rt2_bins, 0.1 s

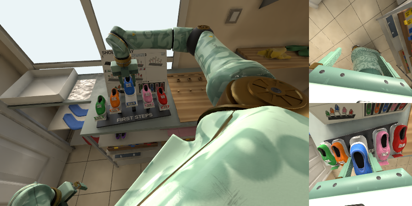R 497 -319 1029, 0 0 -100, -62 -78 0, 46. L 376 166 768, 0 0 -100, 0 -100 0, 110. Base. Head -50 49. Camera 104 -59 1408, 42 -50 -76, -76 -65 0

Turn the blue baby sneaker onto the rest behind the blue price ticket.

0 129 127 121 129 129 128 171 128 128 128 128 128 128 0 128 128 128 128 128
